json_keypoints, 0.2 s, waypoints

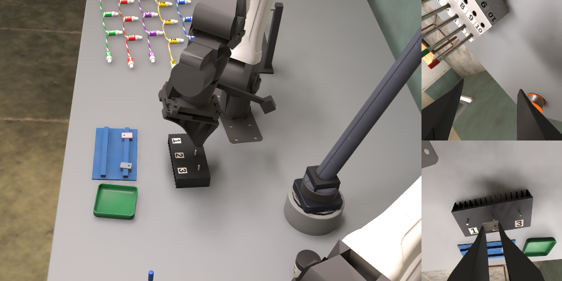R 175 -158 63, 26 -1 -97, 6 100 0, 19. L 307 332 118, 68 -18 -71, -27 84 -48, 75. Camera 457 688 855, -25 -70 -67, -96 25 11
{"right": {"points": [144.0, -156.9, 179.0, 174.3, -177.9, 63.1, 176.5, -138.7, 63.3]}, "left": {"points": [224.7, 354.2, 203.3, 293.7, 371.7, 95.7, 319.4, 292.4, 141.1]}}

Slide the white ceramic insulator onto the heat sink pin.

{"right": {"points": [145.8, -161.7, 171.4, 178.3, -180.1, 55.8, 180.6, -142.1, 56.6]}}
